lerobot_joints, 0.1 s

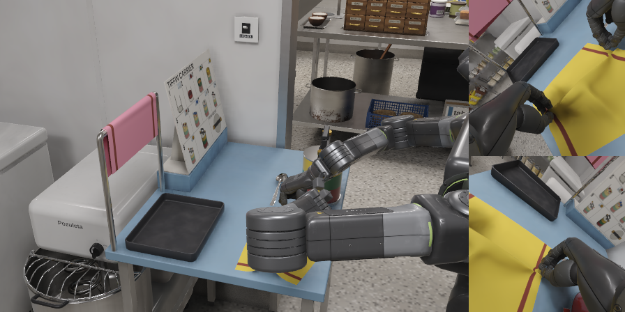R joints 65 36 -78 115 -148 84 -111, 472 -94 857, 2 -5 -100, 99 11 1, 0, tips 15 46 123, 24 52 125, 6 52 124, -10 40 63, -21 39 57. L joints 97 41 -117 125 37 -64 96, 433 114 857, 1 -4 -100, -99 12 -2, 0, tips 16 -44 122, 23 -57 125, 6 -54 124, -10 -43 56, -22 -42 51. Torso joints 279. Base. Camera 15 1025 1642, 45 -77 -45, -87 -50 0
{"right_j1.pos": 65.1, "right_j2.pos": 35.9, "right_j3.pos": -77.6, "right_j4.pos": 115.0, "right_j5.pos": -148.4, "right_j6.pos": 83.7, "right_j7.pos": -111.2, "right_grip.pos": 0, "right_thumb_x.pos": 14.7, "right_thumb_y.pos": 45.8, "right_thumb_z.pos": 123.3, "right_index_x.pos": 23.7, "right_index_y.pos": 52.0, "right_index_z.pos": 125.2, "right_middle_x.pos": 5.6, "right_middle_y.pos": 52.5, "right_middle_z.pos": 124.1, "right_ring_x.pos": -9.8, "right_ring_y.pos": 40.0, "right_ring_z.pos": 63.1, "right_little_x.pos": -20.8, "right_little_y.pos": 39.0, "right_little_z.pos": 56.9, "left_j1.pos": 96.9, "left_j2.pos": 41.2, "left_j3.pos": -117.0, "left_j4.pos": 124.6, "left_j5.pos": 36.5, "left_j6.pos": -64.3, "left_j7.pos": 96.3, "left_grip.pos": 0, "left_thumb_x.pos": 16.2, "left_thumb_y.pos": -44.4, "left_thumb_z.pos": 122.0, "left_index_x.pos": 23.0, "left_index_y.pos": -56.6, "left_index_z.pos": 125.0, "left_middle_x.pos": 5.6, "left_middle_y.pos": -53.9, "left_middle_z.pos": 123.5, "left_ring_x.pos": -9.8, "left_ring_y.pos": -42.7, "left_ring_z.pos": 56.2, "left_little_x.pos": -22.2, "left_little_y.pos": -42.3, "left_little_z.pos": 51.3, "t1.pos": 278.6, "forward.pos": 0.0, "left.pos": 0.0, "turn_left.pos": 0.0}

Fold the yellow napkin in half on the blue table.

{"right_j1.pos": 65.3, "right_j2.pos": 35.7, "right_j3.pos": -77.5, "right_j4.pos": 115.1, "right_j5.pos": -148.2, "right_j6.pos": 83.9, "right_j7.pos": -111.2, "right_grip.pos": 0, "right_thumb_x.pos": 15.7, "right_thumb_y.pos": 39.8, "right_thumb_z.pos": 124.3, "right_index_x.pos": 23.7, "right_index_y.pos": 56.0, "right_index_z.pos": 125.2, "right_middle_x.pos": 6.6, "right_middle_y.pos": 56.5, "right_middle_z.pos": 125.1, "right_ring_x.pos": -9.8, "right_ring_y.pos": 40.0, "right_ring_z.pos": 64.6, "right_little_x.pos": -20.2, "right_little_y.pos": 39.1, "right_little_z.pos": 58.3, "left_j1.pos": 97.3, "left_j2.pos": 41.2, "left_j3.pos": -116.7, "left_j4.pos": 124.9, "left_j5.pos": 37.2, "left_j6.pos": -64.6, "left_j7.pos": 96.1, "left_grip.pos": 0, "left_thumb_x.pos": 16.5, "left_thumb_y.pos": -53.7, "left_thumb_z.pos": 118.3, "left_index_x.pos": 21.8, "left_index_y.pos": -50.3, "left_index_z.pos": 122.5, "left_middle_x.pos": 5.5, "left_middle_y.pos": -50.8, "left_middle_z.pos": 121.7, "left_ring_x.pos": -9.9, "left_ring_y.pos": -42.9, "left_ring_z.pos": 56.0, "left_little_x.pos": -21.8, "left_little_y.pos": -42.1, "left_little_z.pos": 51.5, "t1.pos": 278.6, "forward.pos": 0.0, "left.pos": 0.0, "turn_left.pos": 0.0}
